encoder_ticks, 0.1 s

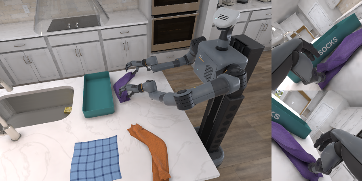R joints -15 38 -3 118 -15 -42 56, 551 -416 48, 52 -18 -83, 79 -28 55, 47, tips 17 15 124, 26 78 124, 6 79 125, -15 79 121. L joints 80 25 -104 86 -4 -56 116, 641 -141 44, 52 -17 -83, -79 28 -55, 47, tips 17 -14 123, 26 -78 125, 6 -78 124, -15 -79 121. Torso joints 692. Base. Camera 714 810 899, -12 -74 -66, -98 20 -5
1876,2478,2016,3388,1873,1574,2683,47,17,15,124,26,78,124,6,79,125,-15,79,121,2959,2331,865,3030,2006,1417,3372,47,17,-14,123,26,-78,125,6,-78,124,-15,-79,121,692,0,0,2048

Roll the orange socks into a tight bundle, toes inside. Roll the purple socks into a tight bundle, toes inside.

1889,2539,2023,3432,1980,1490,2658,47,17,15,124,27,79,124,6,79,124,-16,79,121,2993,2353,884,3072,2105,1422,3309,47,17,-15,123,27,-79,125,6,-78,124,-15,-79,121,692,0,0,2048
